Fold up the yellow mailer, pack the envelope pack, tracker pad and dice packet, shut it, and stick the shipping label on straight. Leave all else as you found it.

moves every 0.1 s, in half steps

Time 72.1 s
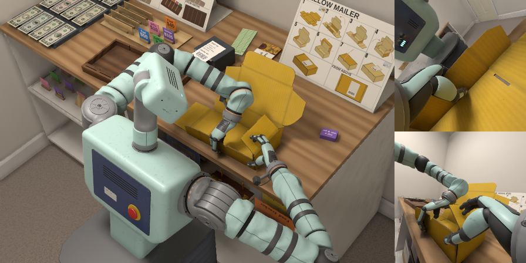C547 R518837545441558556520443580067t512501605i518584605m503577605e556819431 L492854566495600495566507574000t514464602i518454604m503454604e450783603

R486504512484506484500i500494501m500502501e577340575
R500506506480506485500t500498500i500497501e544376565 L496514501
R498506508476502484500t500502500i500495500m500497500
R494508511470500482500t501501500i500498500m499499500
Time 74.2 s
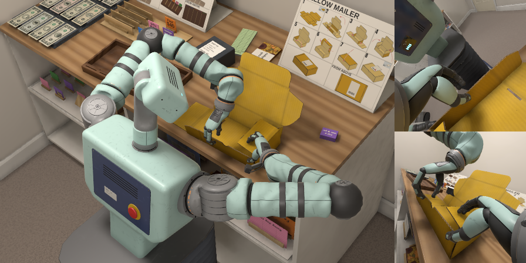C547 R518839548457580543510457590053t513508605i518570605m505578605e569781453 L490838563505600506563492577022t513478604i518443605m503444605e442768606

Rt500504499i500498500m499495500 L522410524495484484500t500505500i500495500m500495500
L530408533492480481500m500496500
Ri500498500m499495500 L535410536492478481500t500506500i500495500m500495500
R495504503t499503500i500499500 L538412539492478481500t500503500i500498500m500497500
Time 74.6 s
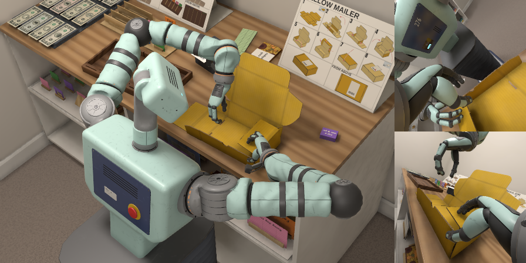C547 R518839548458580543509457590051t514509604i518568606m504578605e569781454 L496817569518598505550487585033t513483604i518438605m503437605e434760607

Rt499502500 L544422546494478479500t500506500i500495500m500495500
Rt499501500i500501500 L554438553496480480500t500501500i500499500m500499500
L563452560499482483500t500505500i500495500m500496500
Rt499500500i500502500 L569466566503482484500t500501500i499500500m501500500
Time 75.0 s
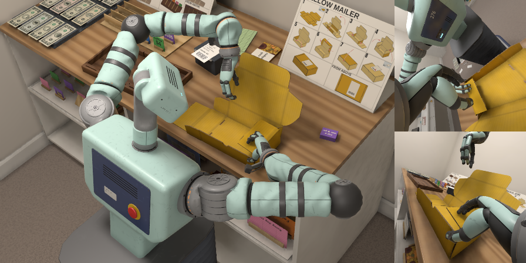C547 R518839548458580543509457590051t514509604i518568606m504577605e569781454 L509800581533594505532484593042t513488604i518433605m503433605e434757606

Rm499496501 L573472567503484484500t500505500i499496500m500496500
L571474567505484485500t500501500i500500501m500500501
L571474567505484485500t500504500i500496500m500496500
Rt499500500 L571474567505484483500
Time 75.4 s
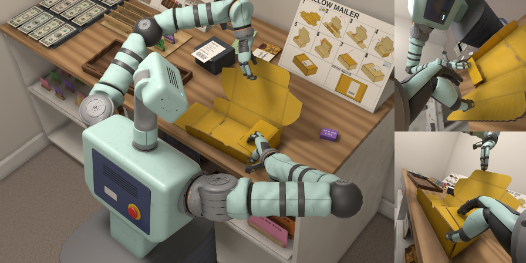C547 R518839548458580543509457590053t513508604i518569606m504577605e569781454 L526794597541590511519479596048t513491604i518431606m503431606e444757601

L553482551506488487500
Rm499497500 L522492522i500499500
hold
hold
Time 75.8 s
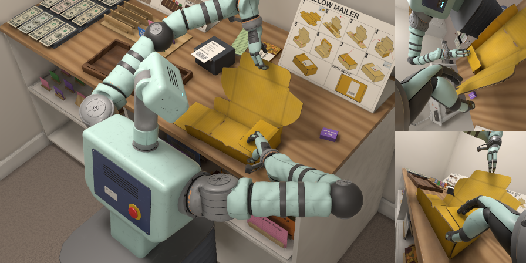C547 R518839548458580543509457590053t513508604i518569606m504577605e569781454 L533792603545588516513476596052t512493604i518428605m504428605e451758597

hold
hold
L496500501
hold
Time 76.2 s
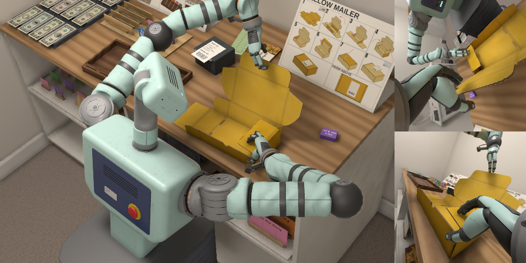C547 R518839548458580543509457590053t513508604i518569606m504577605e569781454 L533792604546588516512476596052t512493604i518428605m504428605e451758597

L496500501
hold
hold
L496504499
L495526503
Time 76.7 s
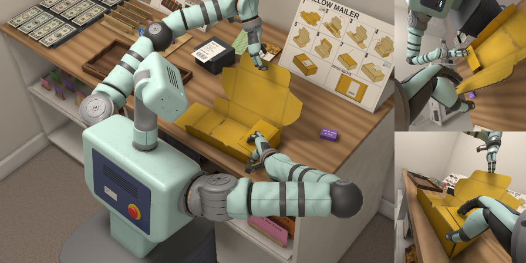C547 R518839548458580543509457590053t513508604i518569606m504577604e569781454 L533792604546588516513476596052t512493604i518428605m504428605e450758597

L492544504499498497500
L483534488
R495504503498498499500t500502500m499496501 L469514471
R495504503499496497500t500504500i500499500m499496501 L460496460
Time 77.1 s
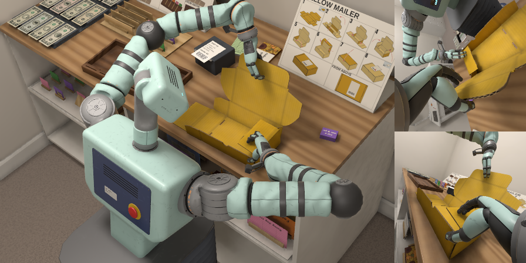C547 R518840548459580543508457590053t514508604i518569606m504577605e569781454 L529799600546587517511476596053t512493604i518428605m504428605e444761603

R494504505499494497500t500506500i500497500m499495501 L460486456
R496504505501494498500t499507500i500496500 L463488459
R496502505501492496500t499507500i500496500m500495500 L467492464
R496500505501492496500m500495500 L471492466
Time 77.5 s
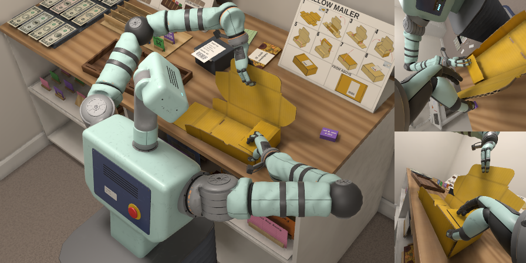C547 R519840549459581542503455589044t514513605i518565606m504574605e569781454 L522797591546587517511476596053t512494604i518428605m504428605e435759607

R494500505501492496500t499503500 L470492467
R494500505501494496500t499501500i500501500 L470492467e479490502
R496500505501494498500t499498500i500503500 L472492470
Rt499496500i500505500 L481496481
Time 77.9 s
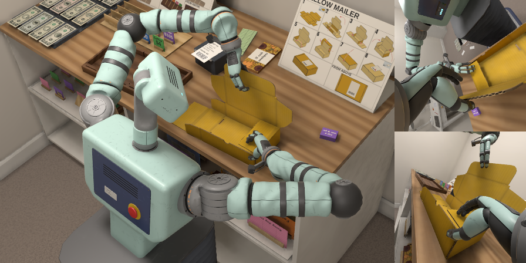C547 R518840550459581541498454589044t514512605i518566606m504572605e569782455 L516796584547587517511476596053t512494604i518428605m504428605e430756608

R496500501500498500500t499496500m500498500
Rt499496500 L498498499
Rt499498500m500497500
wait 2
Rt500501500m500497500 L498496499
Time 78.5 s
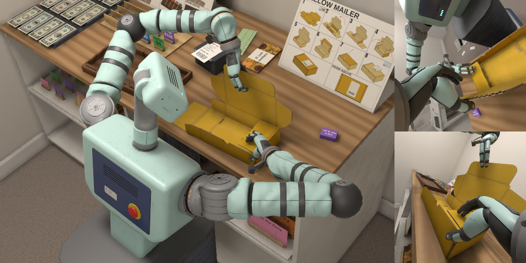C547 R518840550459581541498454589049t512508605i518569606m504571605e569783455 L516796584546587516511476596053t512494604i518428605m504428605e429756608

L498496499
hold
Rm500497500
Rm500496500
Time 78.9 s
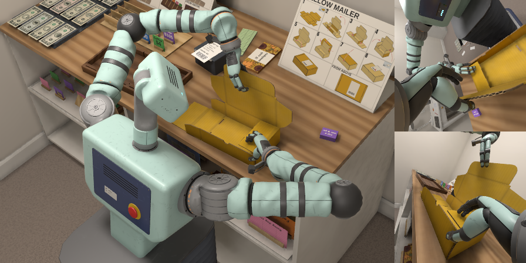C547 R518840550459581541498454589049t512509605i518569606m504571605e569783455 L516796584546587516511476596053t512494604i518428605m504428605e429756608

hold
R495500503494500498500t500502500i500498500m500498500
R494502505483500493500t501507500i500496500m500498500
R494502506476500490500t501509499i500494499m500498499e492420571
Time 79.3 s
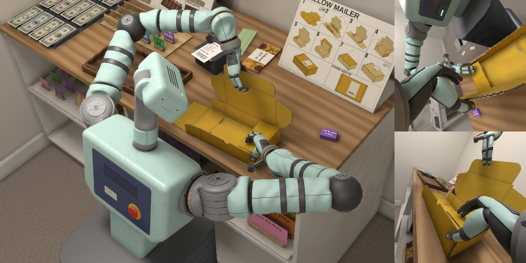C547 R518841550461584537496459591046t513510605i518568606m504569605e569777459 L516796584546587516511476596053t512494604i518428605m504428605e429756608

R496502507474500490500t500506499i500496499e483412579
R496502507474500490500i500499500m500498500
R496502507474502490500t499499500i500502500m500499500e466414580
R496502507472502489500t499497501i500504501m500500501
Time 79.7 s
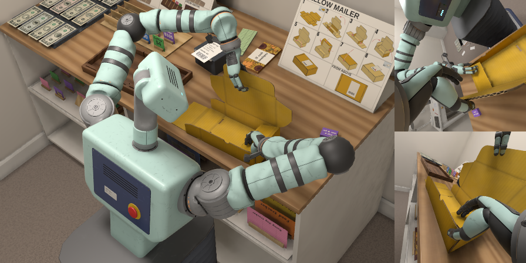C547 R517842551467592520495477597039t513515604i518565605m504568605e564759474 L516796584546587516511476596053t512494604i518428605m504428605e429756608

R498502508473500487500t500496500
R498502506480500491500t500496500i500502500
hold
R499498497497500497500
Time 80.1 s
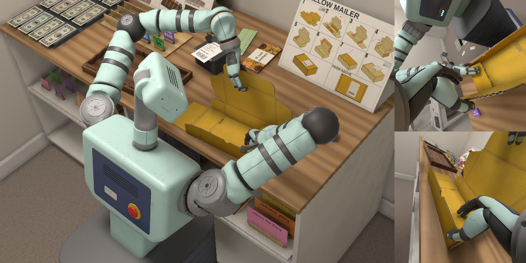C547 R517843552473596507494491599045t513510604i518568605m504568605e557748485 L516796584546587516511476596053t512494604i518428605m504428605e429757608

Rt499500500m499500500
Rt500501500m499500500
Lt500499501
L500478500
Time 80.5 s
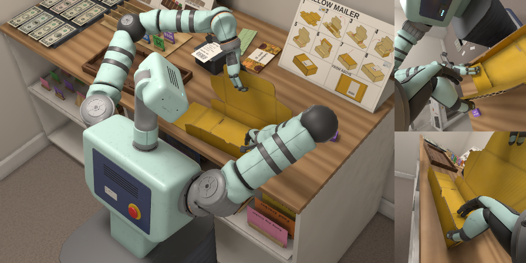C547 R518843552474596507494491599045t513510604i518568605m504569605e556747485 L516796584546587516511476596053t512494604i518428605m504428605e429757608

L505448506i500501500
L492450499500506506500
Rm499499501 L468478483501514517500t501492499i500506500m500503500
L452504472501520523500t500500499i500503500
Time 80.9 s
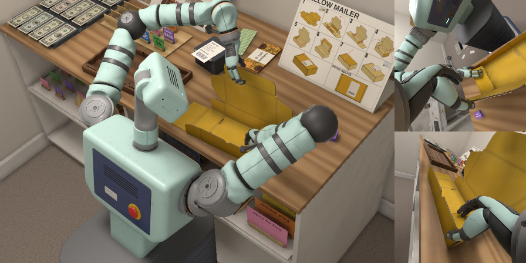C547 R518843552474596507494491599045t513511604i518568605m504569605e556747485 L513788583542590514518477596049t513491605i518430605m504428605e430752605

L448522467500522525500t500497499i500505500m500505500
L448540465498522525500t500496500i500505500m500505500
L452560466498522525500t500495500m500505500
Rm500499500 L461576471501520523500t500495500i500504500m500505500
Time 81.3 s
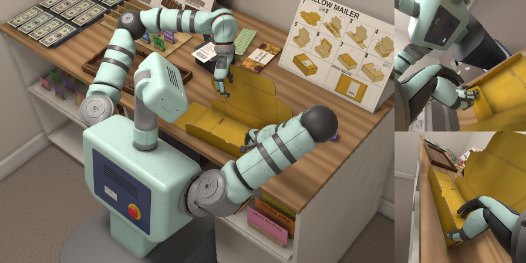C547 R517843552474596507494491599045t513511604i518568605m503568606e556747485 L502798576526596507538483591039t513487604i518436605m504434605e431754606

L471586474502518520500t500496500i500503500m500505500
Rm500499499 L474590475501516517500i500503500m500504500e529532501
L474592475499516516500m500501500
L474592475500516515500t500490498i500507499m500503499
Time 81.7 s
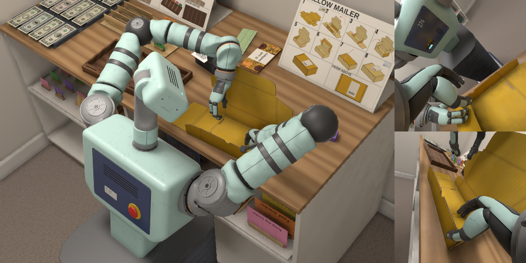C547 R518843552474596507494491599045t513511604i518568605m503568605e556747486 L496818570513599505551489585031t513483604i518440605m504439605e436761607

L476592476501516515500t500499500i500501500m499500500
L481586481500512513500t500493499i500505499m500503499
L488580490500506506500t500501501i500500501m500502501
L497572497501504503500t500499500i500501500m501500500
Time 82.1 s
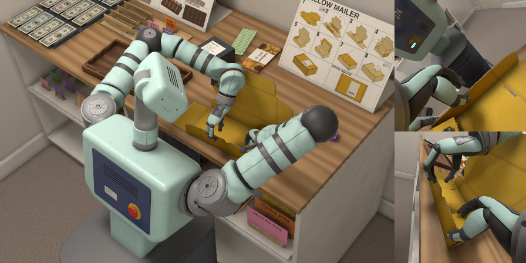C547 R518843552474596507494491599045t513511604i518568605m503568605e556747486 L492836567505600504559494580023t513478604i518444605m503441605e442771607

L500564500t501492499i500505499m500503500
L500554500t500499500i500503500m500502500
L499544502t500498501i500503501m500504501
Rm500499501 L500528500t499500501i500501501m500504500
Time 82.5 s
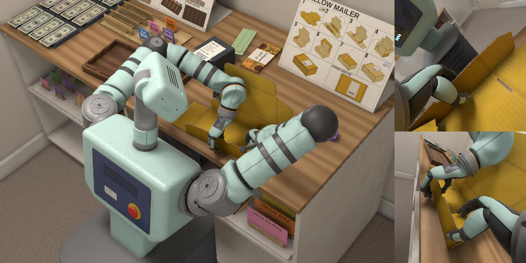C547 R518843552474596507494491599045t513511604i518568605m503568605e556747486 L492852567504600505560494580017t513475604i517447605m504444605e445779606

Lt500494499i500504499m500502499
L498498499t501483495i500511496m500506498
Lt500498499i500502499m500501500
Lt500496499i500504499m500502500
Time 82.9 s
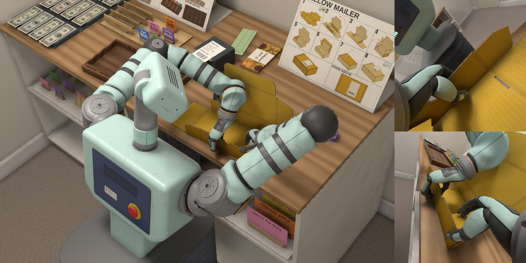C547 R518843552474596507494491599045t513511604i518568605m503568606e556747485 L492853567504600505560494580003t513467602i518453603m504449604e445780606

Lt501492497i500506498m500503499
Lt501489496i499508498m500504499
L498498499t502486494i499509496m500505498
Lt502483492i499512495m500505498
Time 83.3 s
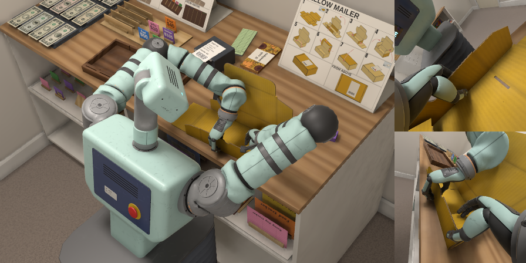C547 R518843552474596507494491599045t513511604i518568605m503568606e556747485 L492853567504600505560494580000t513465602i517454604m504451604e445780606

Lt502483491i500513494
Lt502482491
Rm500500499 Lt503480490i499516492m500505498
L496500499i497516493
